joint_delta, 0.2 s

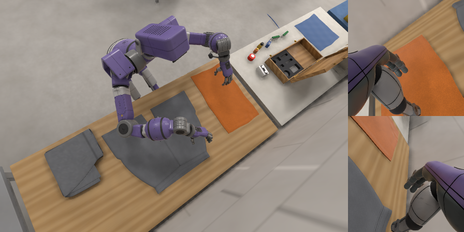R joints 105 38 -52 95 62 -66 -24, 665 -116 959, 49 -14 -86, 45 88 12, 70, tips 15 4 124, 21 89 125, 4 90 125, -12 90 122. L joints 86 59 -18 123 69 -101 31, 490 272 985, 0 1 -100, -98 18 0, 70, tips 15 -4 124, 21 -89 125, 4 -90 125, -12 -90 122. Torso joints 304. Base. Camera 587 -414 1868, -14 30 -94, 71 69 12

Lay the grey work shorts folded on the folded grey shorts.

R497493496484497509486479t500511500i500490500m500490500r500490500 L474506512512530529465479t500489500i500510500m500510500r500510500 T501 B500500500
